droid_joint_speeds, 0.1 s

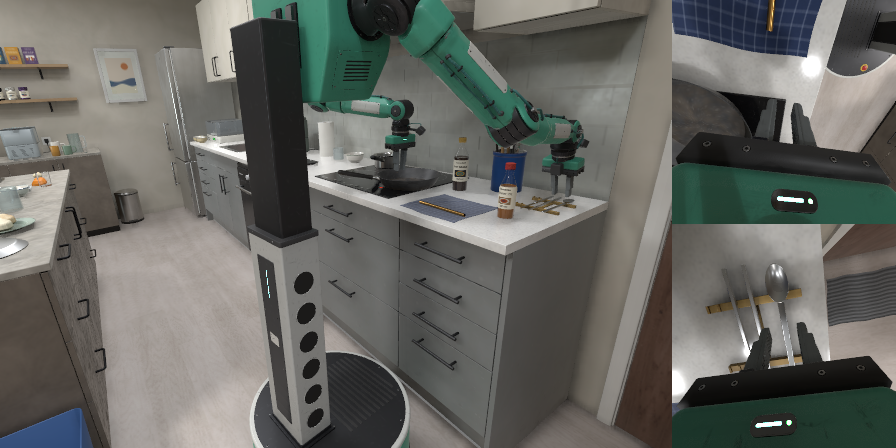R joints 41 23 -25 48 31 -72 10, 742 -400 61, 21 -3 -98, -12 -99 0, 34. L joints 58 29 -90 106 57 -85 -20, 466 77 137, 1 4 -100, -99 16 0, 20. Torso joints 945. Base. Camera -603 -831 414, 59 73 -34, 76 -65 -5

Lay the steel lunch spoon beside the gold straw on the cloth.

[0.00, -0.04, -0.01, -0.11, -0.01, 0.09, -0.03, 0.69, 0.00, 0.00, 0.00, 0.00, 0.00, 0.00, 0.00, 0.82, -0.001, 0.000, 0.000, 0.00]
